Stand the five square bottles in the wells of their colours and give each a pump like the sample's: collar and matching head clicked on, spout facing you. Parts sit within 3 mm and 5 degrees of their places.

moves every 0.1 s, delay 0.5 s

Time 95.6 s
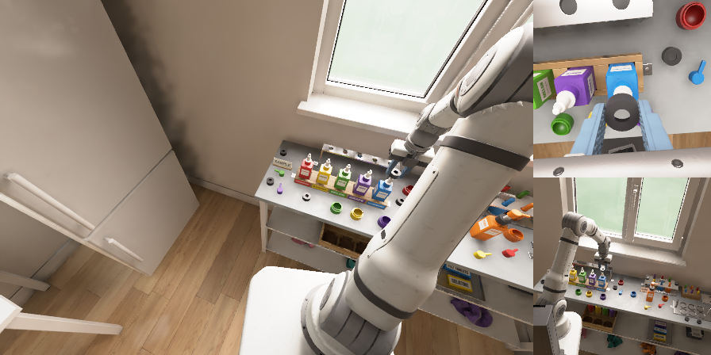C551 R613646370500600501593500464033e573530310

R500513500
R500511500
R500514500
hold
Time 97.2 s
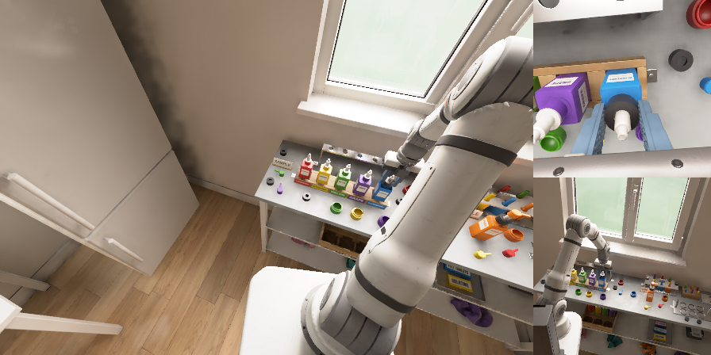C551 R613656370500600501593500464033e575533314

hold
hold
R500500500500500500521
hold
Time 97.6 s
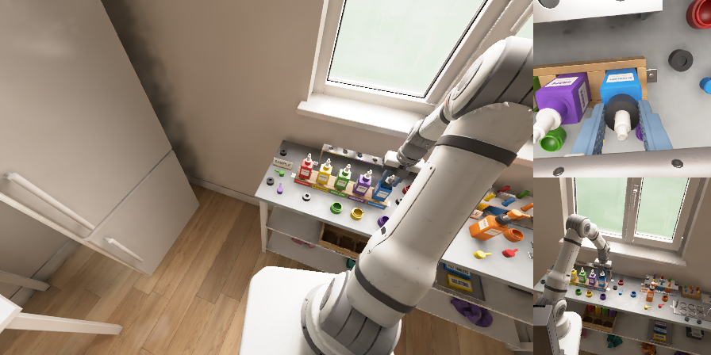C551 R613657370500600501593500464033e576533315

hold
hold
hold
hold
R500494500
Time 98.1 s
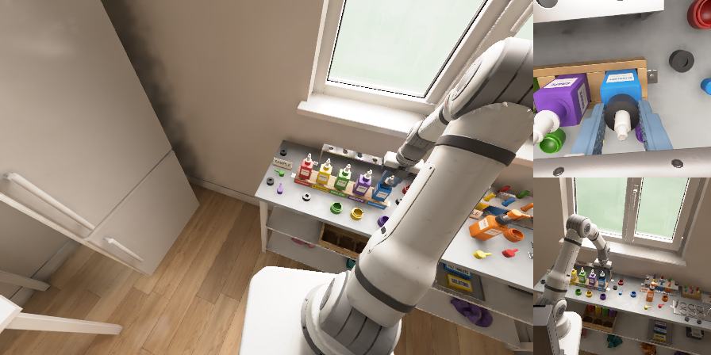C551 R613657370500600501593500464039e576534315

R500485500
R501473499
R502465499
R513467496
R531479491
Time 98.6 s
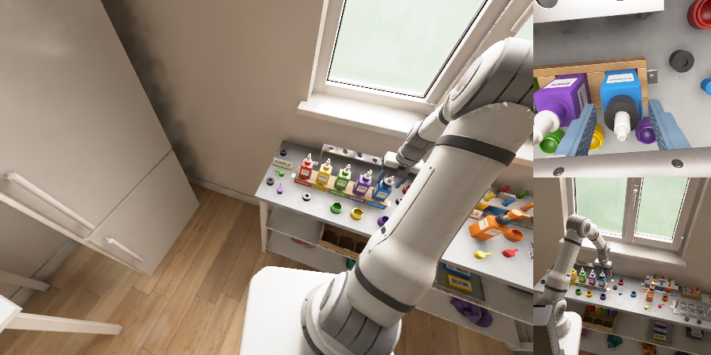C551 R613658370500600501593500464054e576534315

R541499490499500500500
R538520492
R529537496
R523550499
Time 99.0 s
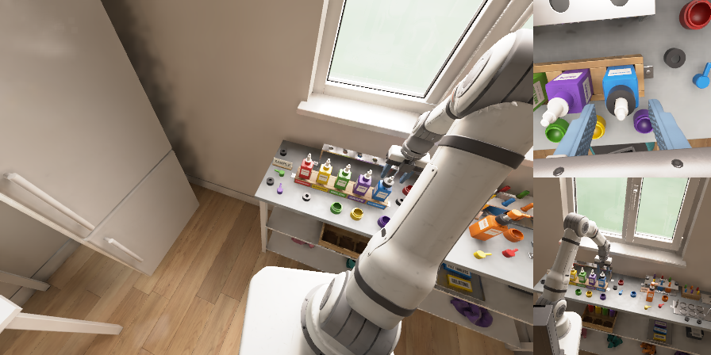C551 R614646370500600501593500464054e573529309

R518557500
R515558502
R511549502
R508536501
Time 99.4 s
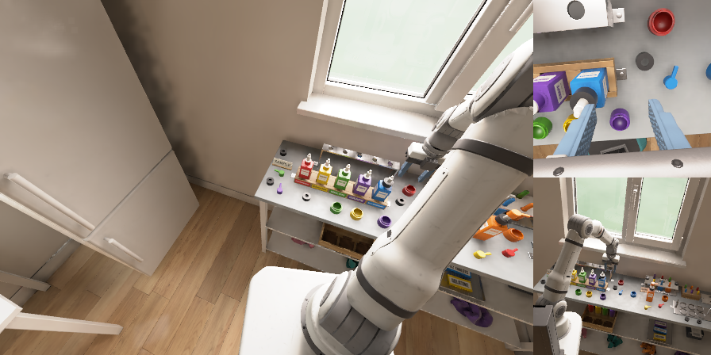C551 R627646367500600500593500464054e579532309

R504521500
R501509500
hold
hold
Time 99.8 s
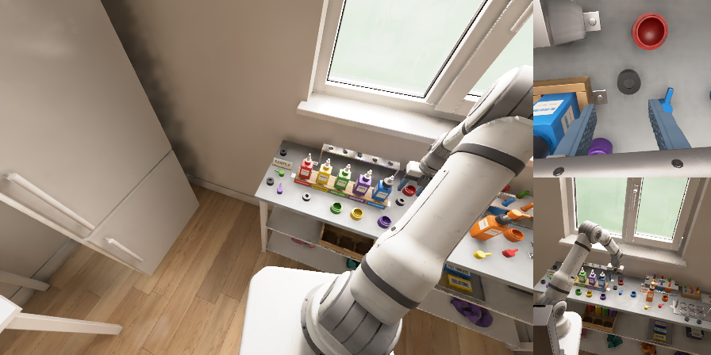C551 R635668367500600500593500464054e591545318

hold
hold
R500505500500500500491
R500510499
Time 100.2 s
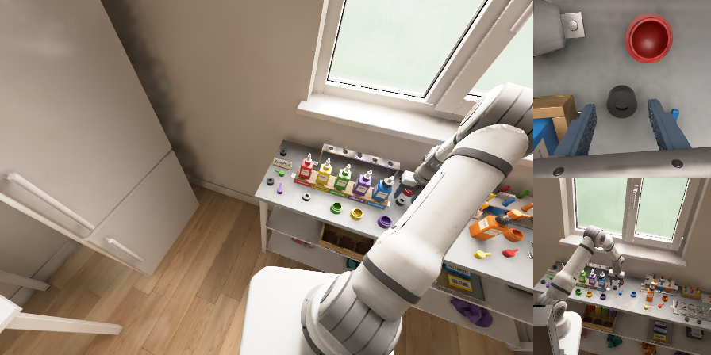C551 R638679367500600500593500464054e595551322

R499515499
R499515500
R500510500
hold
hold
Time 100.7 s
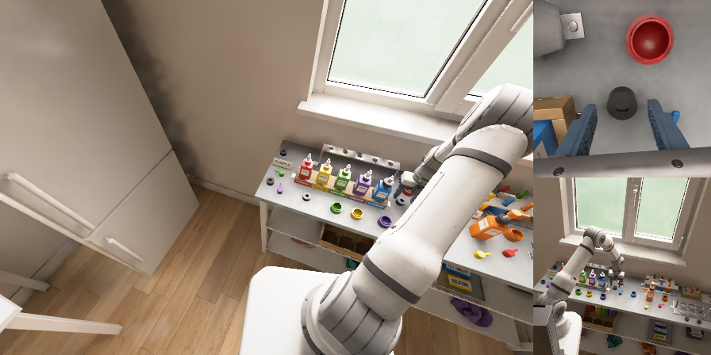C551 R638681367500600500593500464045e596552322

hold
R500500500500500500460
R500500500500500500460
R500500500500500500460
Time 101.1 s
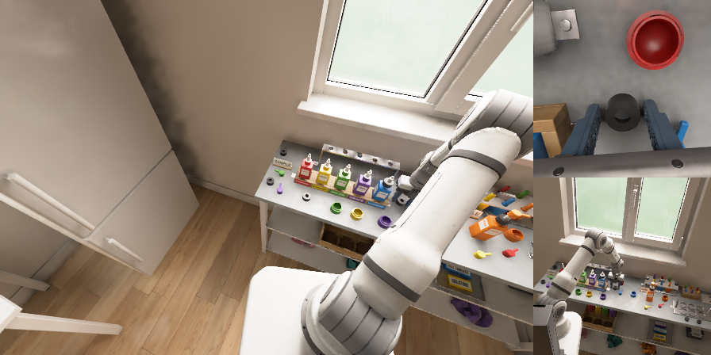C551 R638685367500600500593500464045e597555324

R500500500500500500464
hold
hold
R500498500
R500490501
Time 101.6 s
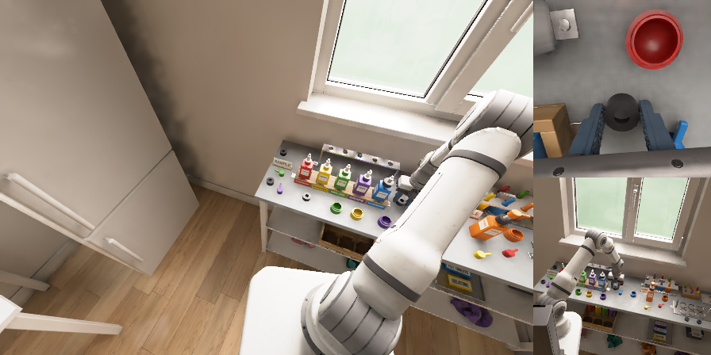C551 R638685367500600500593500464033e597555324

R499479503
R496466510
R492456518
R484452523
R474453524
R466456521
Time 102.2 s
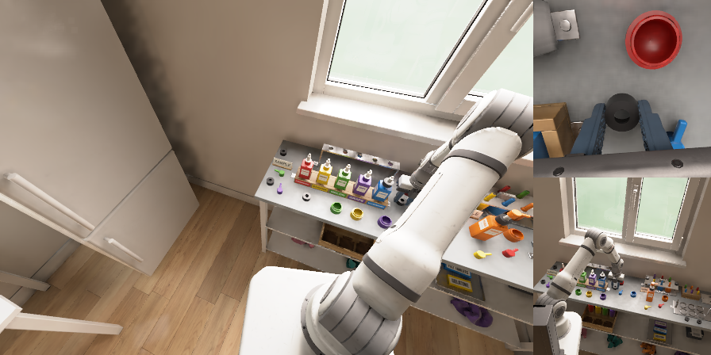C551 R638684367500600500593500464032e596554323

R460459516
R455463510
R451467504
R450475497
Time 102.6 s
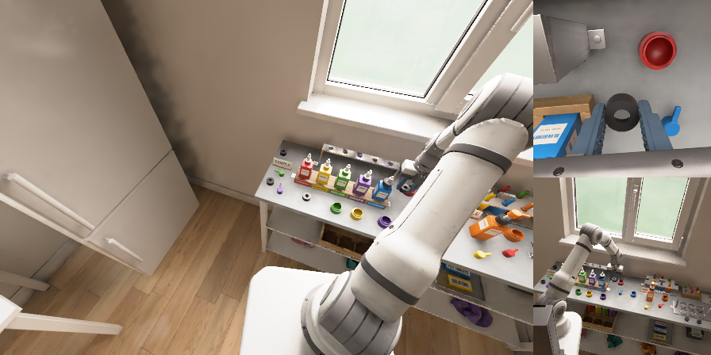C551 R634667373500600500593500464032e589546321

R452483491
R463495490
R475503493
R488506497
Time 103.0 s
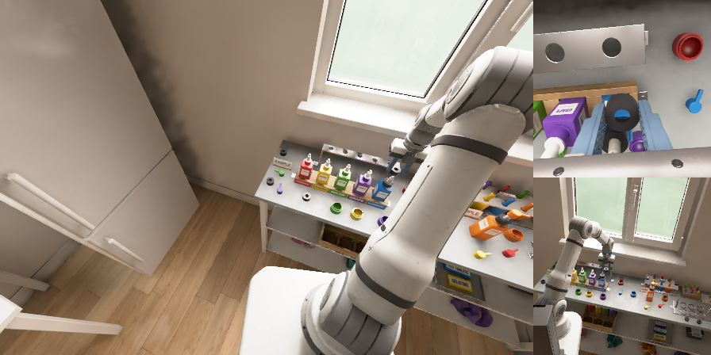C551 R615648381501600500593499464032e573534316

R495503499
hold
hold
hold
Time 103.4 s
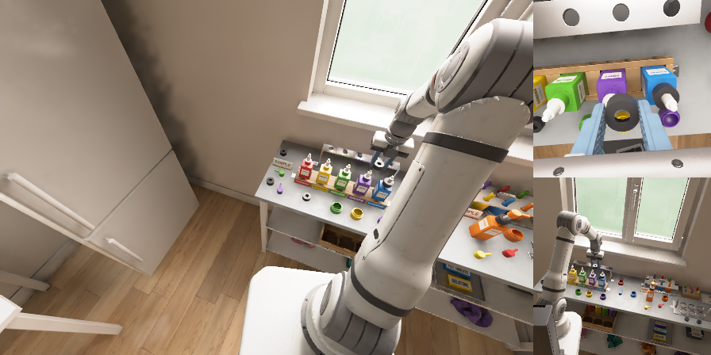C551 R598643378501600500593499464032e565528312

R500507499
R500515498
R500522499
R500523500
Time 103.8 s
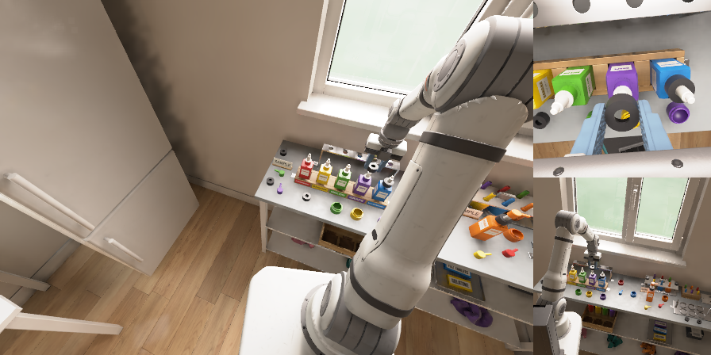C551 R595644377500600500593500464032e564528312

R500521500
R500518500
R500515499
R500513499
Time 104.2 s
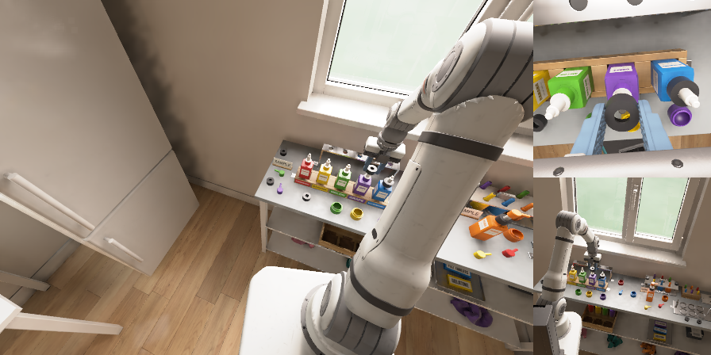C551 R595649377500600500593500464032e565529314

R500512499
R500515499
hold
hold
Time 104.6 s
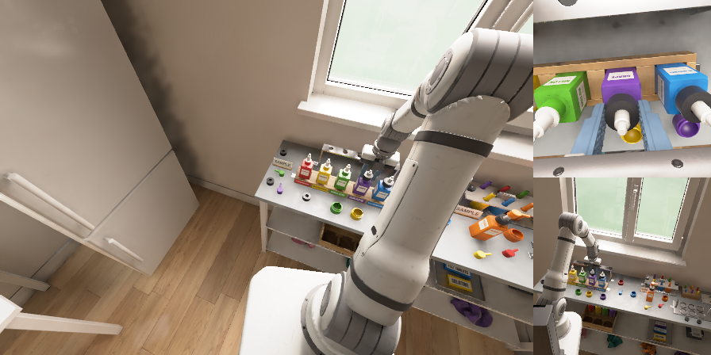C551 R595657377500600500593500464032e567532317

R500507499
R500502499
R499498500
R499494500
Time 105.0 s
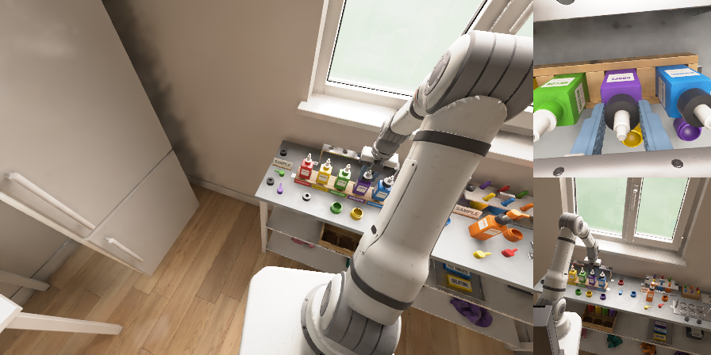C551 R596658378500600501593500464033e568533319

hold
R500496500
hold
hold
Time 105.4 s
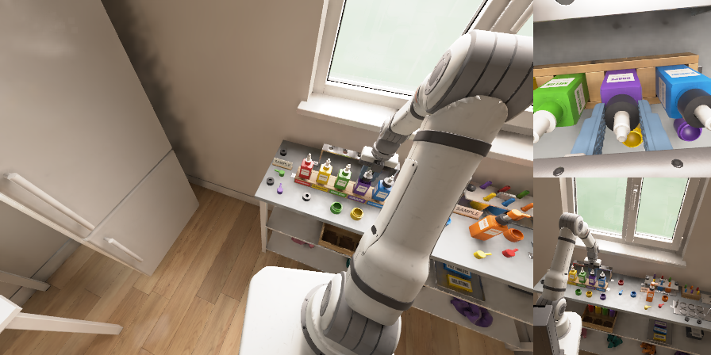C551 R595658377500600500593500464032e567533318

hold
R500503500
R500506500
R500505500
